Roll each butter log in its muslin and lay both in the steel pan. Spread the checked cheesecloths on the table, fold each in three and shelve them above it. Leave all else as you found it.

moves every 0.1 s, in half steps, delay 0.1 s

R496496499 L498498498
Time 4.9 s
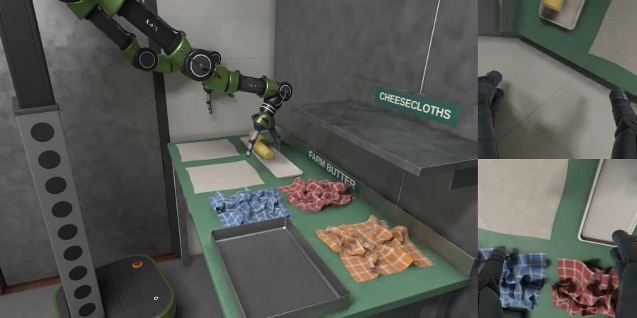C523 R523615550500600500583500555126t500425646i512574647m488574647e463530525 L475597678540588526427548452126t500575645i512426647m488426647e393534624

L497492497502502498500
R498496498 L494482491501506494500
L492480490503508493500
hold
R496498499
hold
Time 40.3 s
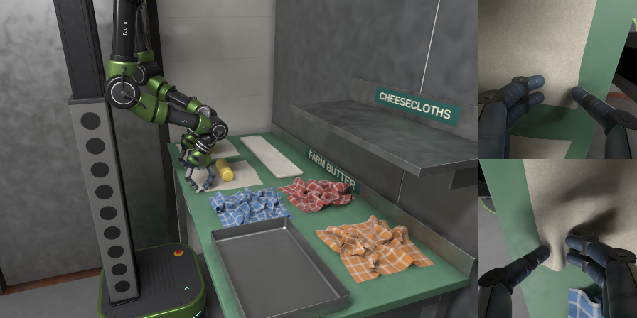C523 R462643528501600500595499531019t500482644i512518645m488518645e407547505 L448643573500600500405500469031t500525646i512476647m488477647e397549615

Rt500498501i500501501m500501501 Lt500497499i500503499m500502499
Rt500497501i500502501m500503501 Lt500494499i500505499m500505499
Rt500496501i500504501m500504501 Lt500492498i500506499m500506499
Rt500497501i500502501m500503501 Li500505499m500505499
Rt500497501i500503501 Lt500492497i500507498m500507498
Ri500502501m500502501 Lt500496499i500505499m500505499
R498504498t500501500i500499500m500499500 Lt500496499i500504499
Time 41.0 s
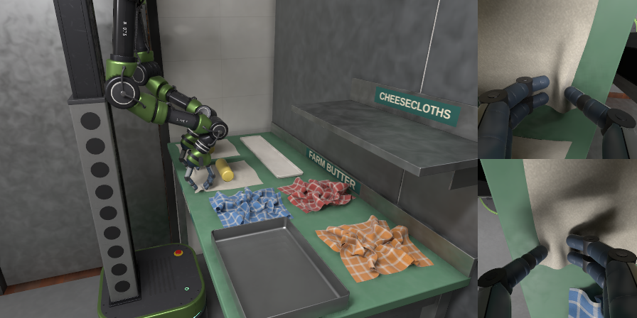C523 R461643528500600500595500531022t500480645i512519646m488519646e407547505 L448643573500600500405500469016t500516643i512483645m488483645e397549615

Rt500507498i500495499m500495499 Lt500499500i500502500
Rt500513495i500490497m500491497 Lt500500501i500501501m500500501
Rm500491497 Lt500502502i500499501
Rt500507498i500494499m500494499 Lt500503502m500499501
Rt500500502i500499501m500499501 Li500499501
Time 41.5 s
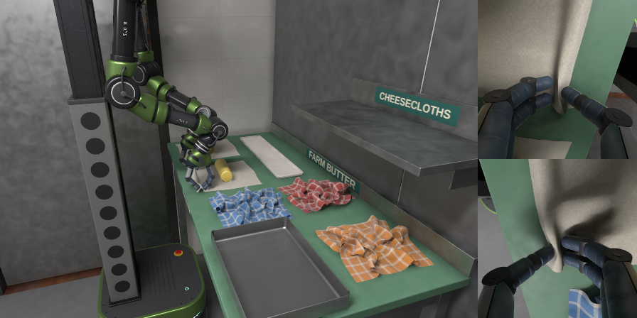C523 R461644528500600500595500531005t500490641i512512644m488512644e407547505 L448643573500600500405500469010t500514643i512486645m488486645e397549615

Rt500497503m500501502 Li500499501m500499501
Rt500495503i500503502m500503502 Lt500503501i500499501m500498501
Rt500494502i500504502m500504502 Li500498501
Rt500494503i500505502m500505502 Lt500499500i500501500m500501500
Rt500494502i500505502m500505502 Lt500495499i500503499m500503499
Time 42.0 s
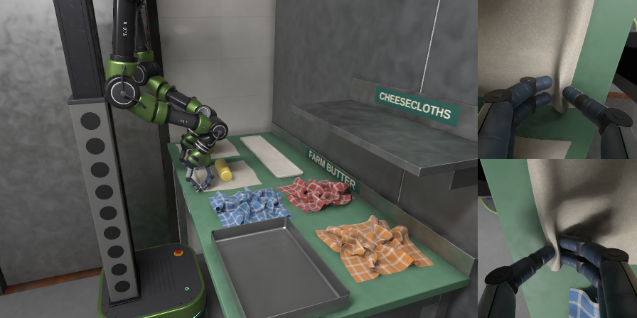C523 R461643528500600500595500531006t500488643i512512645m488511645e407547505 L448643573500600500405500469012t500515644i512485646m488486646e397549615

Rt500495502i500505502m500505502
Rt500496502i500503502 Li500503499m500503499
Rt500501500i500500501m500500501 Lt500495498i500505499m500505499
Rt500506498i500496499m500496499
Rt500510496i500493497m500492497 Lt500497499
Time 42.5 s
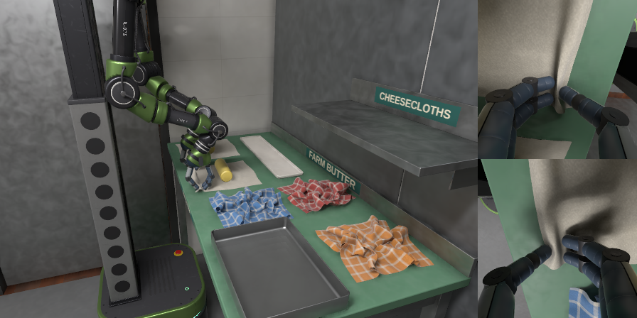C523 R461643528500600500595500531012t500485645i512514646m488514646e407547505 L448643573500600500405500469004t500510643i512489645m488489645e397549615

Rt500508497i500494498m500494498 Lt500500501i500501501m500501501
Rt500503500i500497500m500498500 Lt500502502i500499501m500499501
Rt500498501i500500501m500501501 Lt500503502i500498501m500498501
Rt500499501i500500501m500500501
Lt500502501m500498501
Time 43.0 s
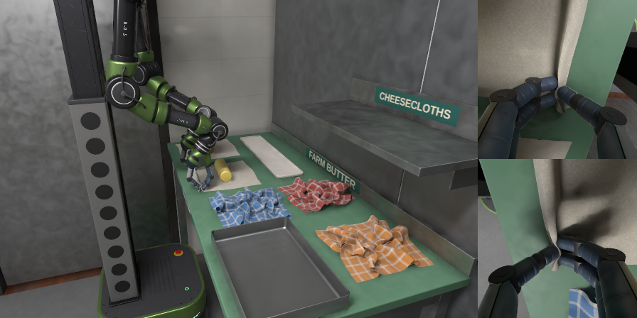C523 R461643528500600500595500531000t500492643i512508644m488508644e407547505 L448643573500600500405500469001t500509643i512491645m488491645e397549615

Rt500504499i500497499m500497499 Lt500499500i500501500m500501500
Rt500506498i500495499m500496499 Lt500495498i500504499m500504499
Rt500511495i500491497m500491497 Lt500490495i500509497m500509497
Ri500491497 Lt500487493i500511495m500511495
Rt500513494i500489496m500490496 Lt500487493i500511495m500511495
Rt500513493i500489495m500489495
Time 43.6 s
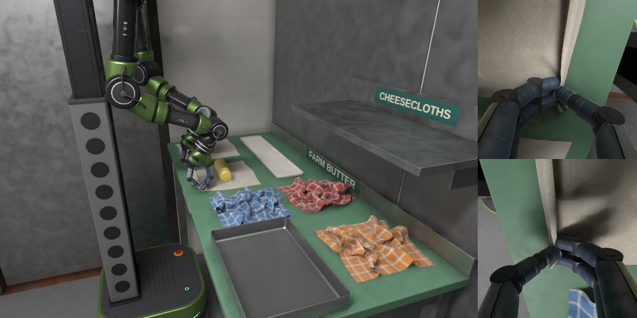C523 R461643528500600500595500531000t500494642i512507644m488506644e407547505 L448644573500600500405500469000t500505642i512494644m488494644e397549615

Rt500514493
Ri500488495
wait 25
R500494500 L500492502
R502486502502500498500 L504484501502500498500
R509474502501500496500 L509474504503500495500
R513466503503500493500 L513468505503500493500
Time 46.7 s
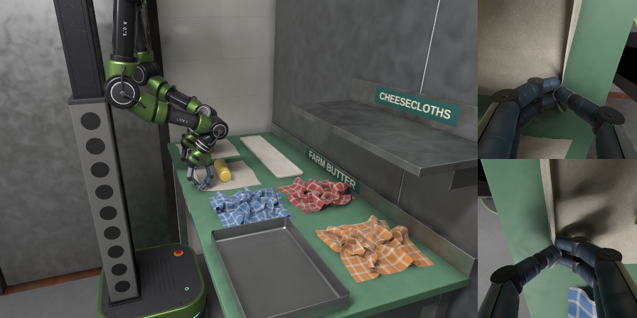C523 R462642528501600501595499531000t500494642i512506645m488506644e407547505 L449642574501600500405501469000t500505642i512494644m488494644e397549615

R515462505503500493500 L516464507502500491500
R517462504502500491500 L520462506502500491500
R520464506502500491500 L522464507502500491500
R522466507502500491500 L524466507502500491500
R525468509502500491500 L525468509502500491500
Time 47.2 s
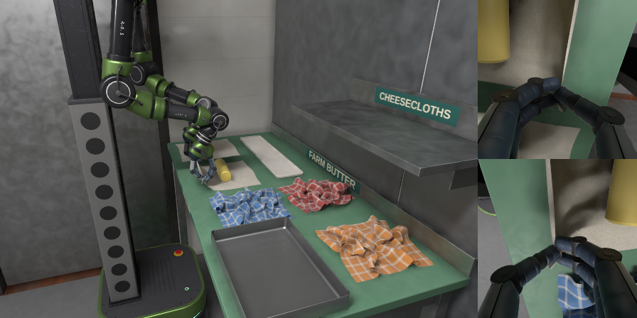C523 R466635529506600502595493531000t500494642i512506645m488506644e404546504 L453634575507600502405507469000t500505642i512494644m488494644e394549617

R529468510502500491500 L526468508504500491500
R531470509502500491500 L529470512504500491500
R533472511504500491500 L531474511504500491500
R533478511504500491500 L535478511502500491500
R536484513502500491500 L536482513503500493500
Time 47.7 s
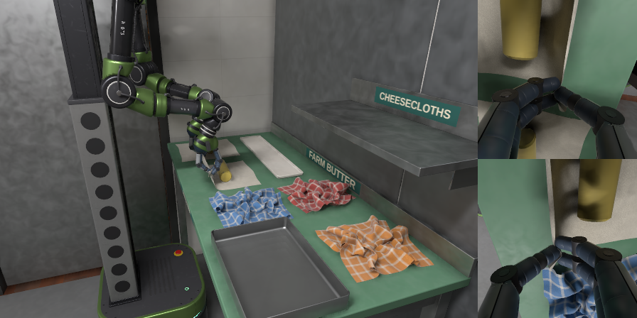C523 R472628531513599504594487530000t500494642i512506645m488506644e405546504 L460628577513599504406514470000t500505642i512494644m488494644e394549617

R538488512501500494500 L538486512503500493500
R538490514501500494500 L538490514503500493500
R540492514 L538494514
R540494514501500496500 L540496514501500496500
R540498514 L540498514
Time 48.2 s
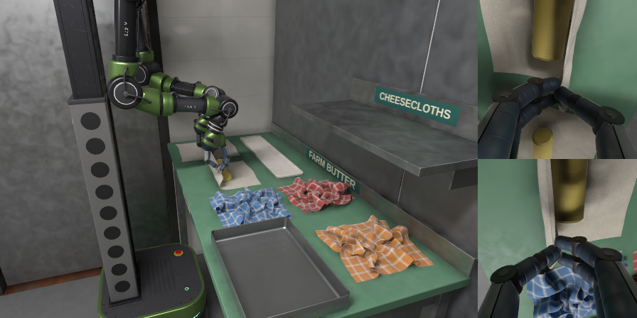C523 R481626534517598505594482530000t500494642i512506645m488506644e409547506 L468626580517598505406518470000t500505642i512494644m488494644e397549616

R538504514500500502500 L540504514500500502500
R540510514 L538510514
R538514514499500504500 L538514514499500504500
R536518513497500507500 L536518513497500507500
R533520511496500509500 L533520511498500509500
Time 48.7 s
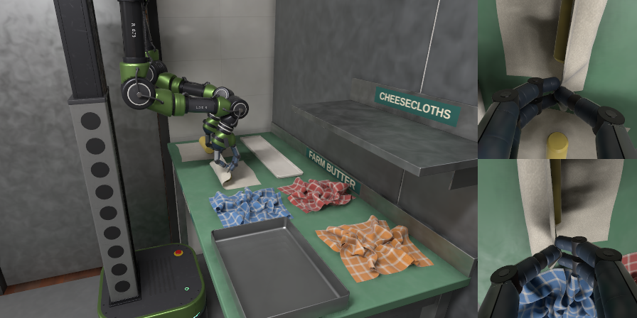C523 R490628537516599505594483530000t500494642i512506645m488506644e418549509 L477628583516599505406517470000t500505642i512494644m488494644e405548613

R529524510496500511500 L529524510496500509500
R526528508496500511500 L527528510496500511500
R520528508498500509500 L520528508
R515522505497500507500 L516522507498500509500
R507514503 L507514503
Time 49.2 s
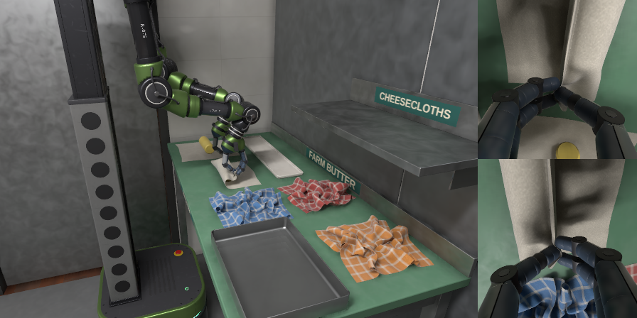C523 R496634539508600503595491531000t500494642i512506645m488506644e430549514 L483633585509600503405509470000t500505642i512494644m488494644e417545611

hold
hold
hold
hold
hold
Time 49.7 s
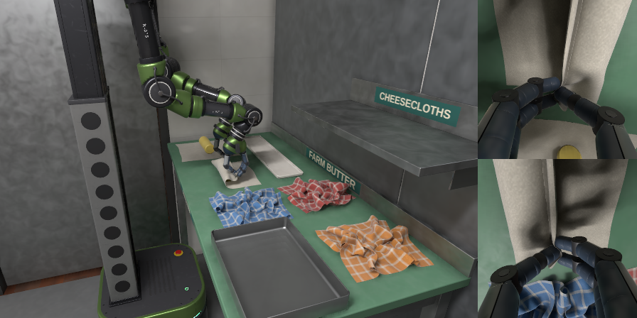C523 R496635539507600502595493531000t500494642i512506645m488506644e433549515 L484635585507600502405507469000t500505642i512494644m488494644e420544610

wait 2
Rt500512494i500491496m500491496 Lt500490495i500508496m500509496
Rt500502499i500499499m500499499 Lt500499499i500500499m500501499
Rt500491502i500508501m500509501 Lt500510503i500491502m500492502
Rt500487503i500512502m500512502 Lt500514504i500488503m500488503
Rt500486503i500512502m500512502 Lt500514504i500488503m500488503
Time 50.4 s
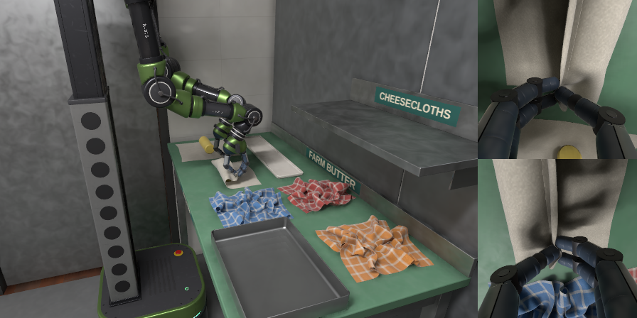C523 R497635539507600502595493531000t500493643i512507645m488507644e433549515 L484635585507600502405507469000t500507642i512492644m488493644e420544610

Rt500492501i500507501m500506501 Lt500507502i500494501m500493501
Rt500497501 Lm500498500
hold
hold
hold
Ri500499500
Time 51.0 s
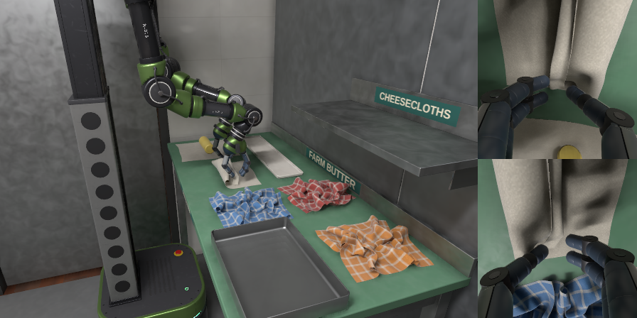C523 R497635539507600502595493531020t500480646i512518646m488518646e433549515 L484635585507600502405507469020t500519646i512482646m488482647e420544610

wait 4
R503502503i500501500m500501500 L505502503t500501500i500499500m500499500
R510508506t500498499i500503500m500503500 L512508506t500503500i500497500m500497500
R521510510 L521510510
R529510510 L527510510
R536504513502500498500t500499500 L536504513501500496500
R538498512503500493500 L538498512502500491500t500499500
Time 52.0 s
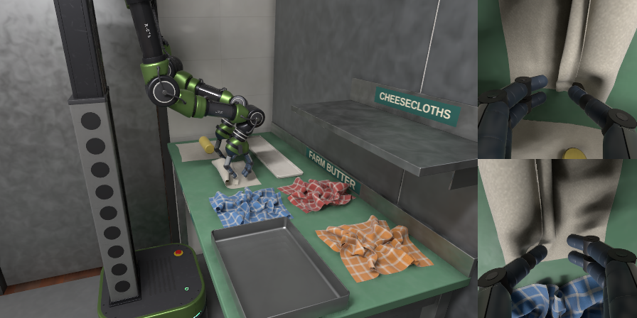C523 R500637540507600502595493531024t500479645i512520646m488520646e437548516 L487636586507600502405507469025t500522646i512479646m488479647e424543610

R526492508504500489500 L527494512504500489500
R513488505505500485500 L517490513505500485500m500501500
R502484502504500483500t500503499i500497499m500498499 L505484515505500485500i500501500
R500478502506500482500t500502500i500498500m500498500 L500478516506500482500t500499500i500500501
R498474502506500482500t500504499i500497499m500497500 L495472522506500482500i500502500m500501500
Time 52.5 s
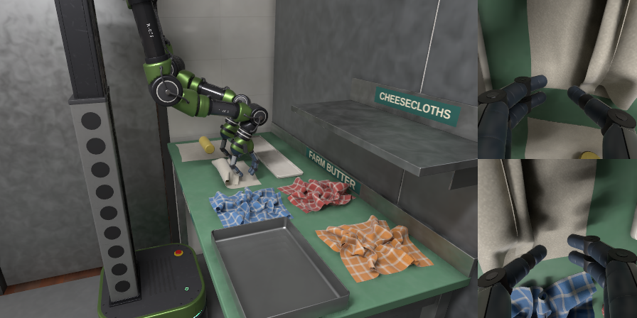C523 R505635542515599505594485530024t500479645i512520646m488520646e437548517 L493635589515599505406515470024t500521646i512479646m488480647e424543610

R500468502506500482500t500501501i500499501m500499501 L493468524506500480500i500501500
R498462500506500482500t500503500i500498500m500498500 L488462529506500482500t500499500i500502500m500502500
R498458500506500482500t500498501i500501501m500501501 L483460533506500482500t500498500i500501500m500501500
R496462499505500485500t500499500i500500501m500499500 L480462529505500485500t500499500i500502500m500501500
R496470499503500487500i500501500 L483470524503500487500i500501500m500501500
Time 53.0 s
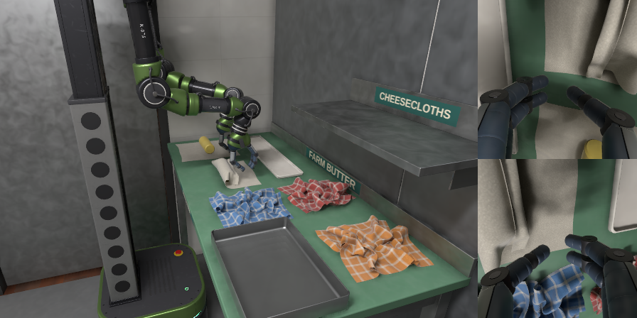C523 R506628542527596509591471529019t500482645i512518646m488518646e428549513 L492628594527596509409529471021t500520646i512481647m488481647e412547613

R498480498 L489480515
R500490500
hold
L498500500
hold
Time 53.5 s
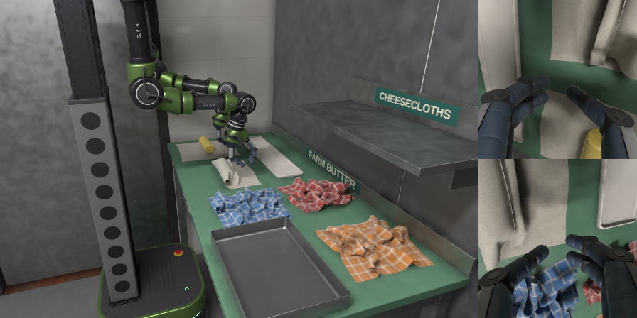C523 R506624542532594511589466529020t500481645i512519646m488518647e424549512 L490624597533594510411534471020t500519646i512482647m488482647e405548615

Ri500499500
hold
hold
L496498501
hold
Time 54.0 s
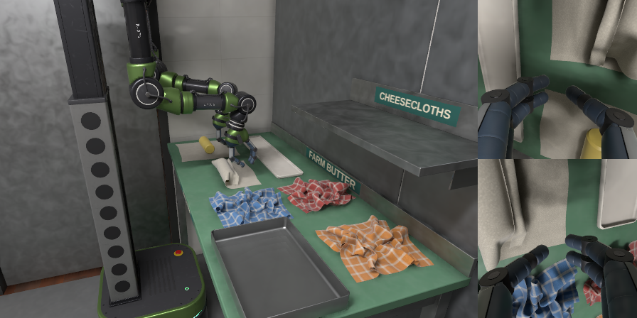C523 R506624542532594511589466529020t500481645i512518646m488518647e424549512 L490624597533594510411534471020t500519646i512482647m488482647e405548615

hold
R498498500
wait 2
R487498505500500498500 L484496512
R474496510501500496500 L467494528t500501500i500499500m500499500
R457494518503500493500 L445490549500498502500
R444492523504500491500 L430488565t500502500m500498500
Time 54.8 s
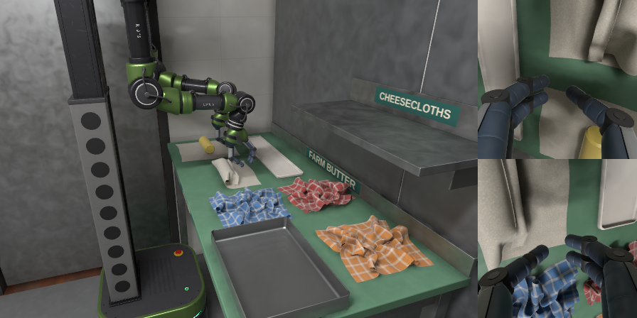C523 R504624543533594511589465529020t500481645i512518646m488518647e422549511 L488624599533594510410534471020t500519646i512482647m488482647e402548616

R438494524504500489500 L418488574500500502500i500499500
R440494526504498489500 L415490577498500502500i500498500
R444496525504498489500 L414494575m500499500
R450498524504500489500 L414496575501500504500t500501500m500499500
R454500523504500491500 L414498573501500504500m500499500
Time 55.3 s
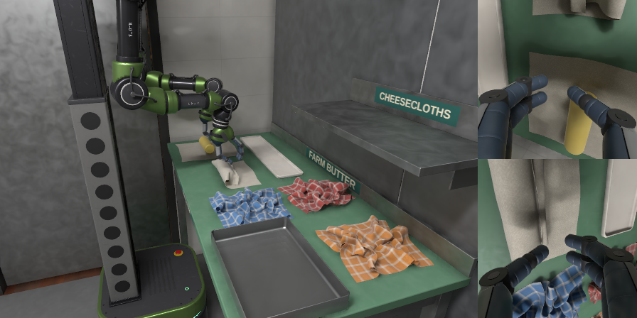C523 R493623548540591513586458528020t500481645i512518646m488518647e412548505 L472622614531595509410532471024t500521646i512480647m488480647e385549618

R455500520504500491500 L413500571499500506500t500502500i500499500m500499500
R460502521 L411502569500500508500m500499500
R462504523503500495500 L409506570498500511500i500499500m500498500
R464506522 L409510570498500511500
R466510522502500498500 L409516568497498513500t500501500i500499500
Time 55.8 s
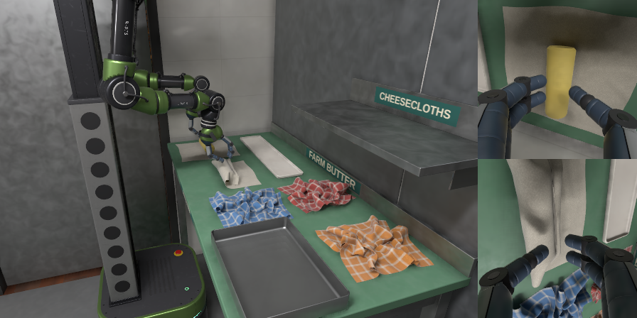C523 R484623553545588514584452527020t500481645i512518646m488518646e407546498 L453622629527596508409528471027t500523646i512478647m488479647e372547613

R471512517502500498500 L408520564497498513500
R476516512501500496500 L411524561497500515500
R483518506 L414534556496500519500
R488522501 L419542551495500522500
R492524500 L433546540495500522500
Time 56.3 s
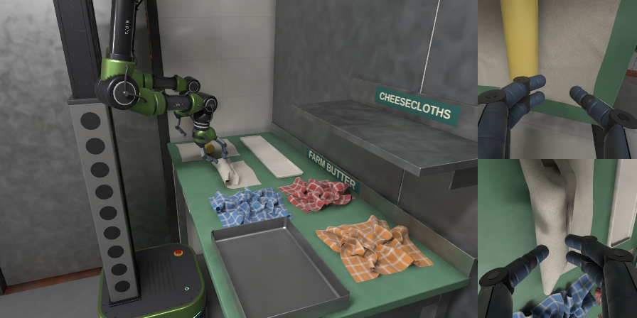C523 R478626556548587515582450527020t500481645i512518646m488518647e408545494 L434627643517598504406518470029t500524646i512478647m488477647e369545604

R496522499 L449542530496500519500
L471528517
hold
hold
hold
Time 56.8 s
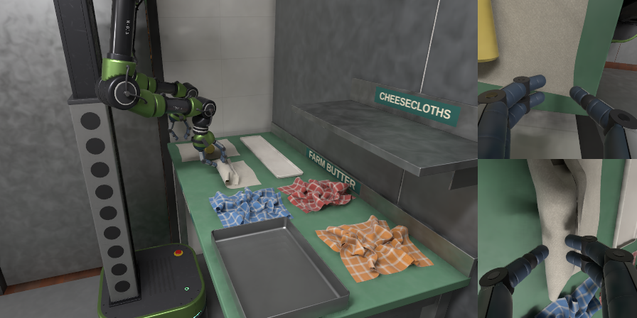C523 R477630556548587515582450527020t500481645i512518646m488518646e408545494 L424634649506600501405506469029t500524646i512478647m488477647e374546603

hold
hold
L500500500
L502502500
hold
hold
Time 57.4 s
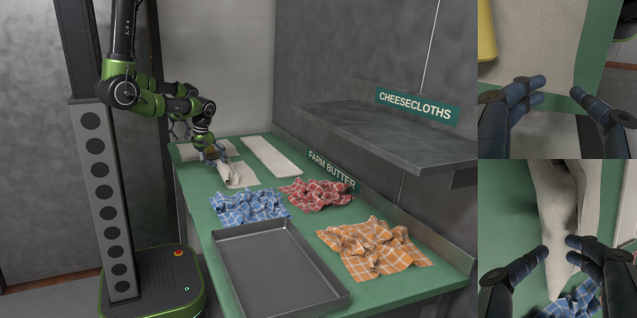C523 R477630556548587515582450527020t500481645i512518646m488518646e408545494 L424634649506600502405506469029t500524646i512478647m488477647e374546603

hold
R504504501
R511508504
R515512505
R518510506
R520504506
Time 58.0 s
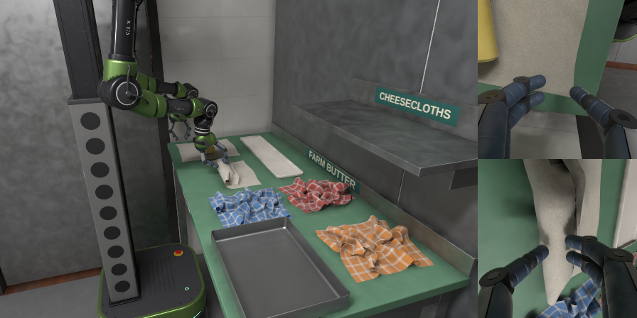C523 R479631557548587515582450527020t500481645i512518646m488518646e409546495 L424634649506600502405506469029t500524646i512478647m488477647e375546603

R520496508
R522492505
R524490507
R524490507
R525492509
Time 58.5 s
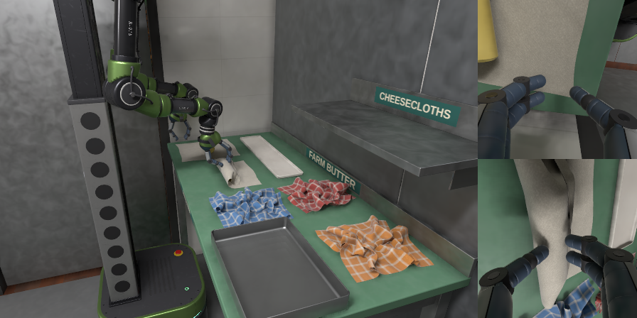C523 R484630558548587515582450527020t500481645i512518646m488518647e411547499 L424634649506600502405506469029t500524646i512478647m488477647e375546603

R525492509
R526492508
R526494508
R526496508t500500501
R527496510
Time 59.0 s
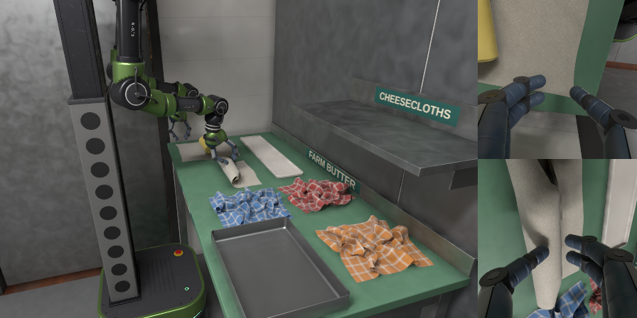C523 R489629560548587515582450527019t500481645i512518646m488518646e414548502 L424634649506600502405506469029t500524646i512478647m488477647e375546603

R526498508t500499501
R526500508t500498501
R528500508t500497501
R529502510
R526502508t500496501
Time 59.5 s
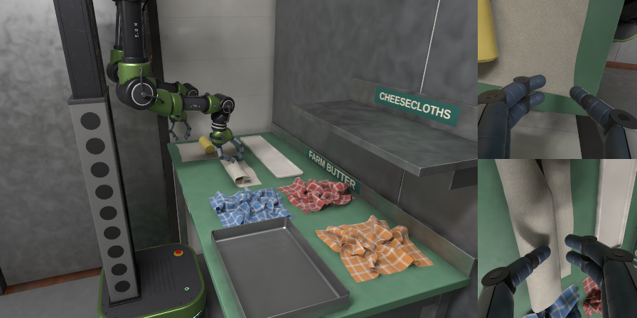C523 R495628562548587515582450527017t500483645i512518646m488518646e418548506 L424634649506600502405506469029t500524646i512478647m488477647e375546603

R526504508
R526504508t500496501
R526506508t500496501
R525508509t500495501
R525508509
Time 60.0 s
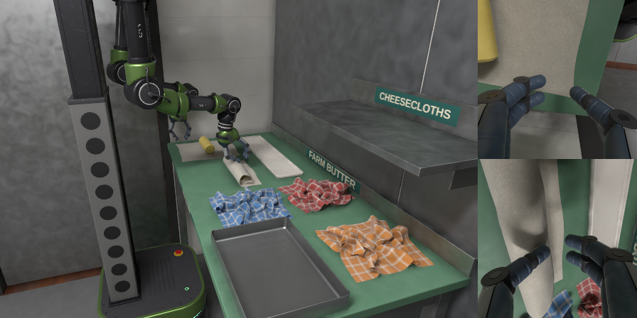C523 R501629564548587515582450527018t500482645i512518646m488518647e423549510 L424634649506600502405506469029t500524646i512478647m488477647e375546603

R525510509
R524512507t500495502
R522512507t500494502
R513510503
Rt500493502
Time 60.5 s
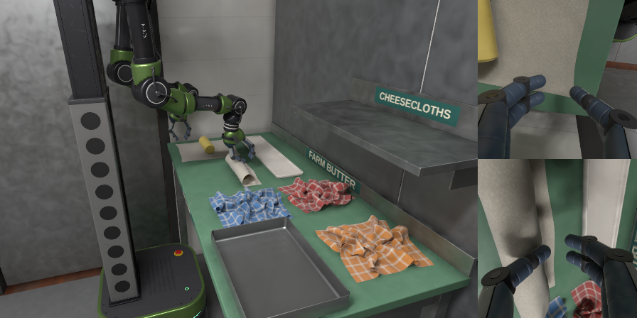C523 R507630566548587515582450527017t500483645i512518646m488518647e427549514 L424634649506600502405506469029t500524646i512478647m488477647e375546603

Rt500492502
hold
hold
hold
R498496498t500492502
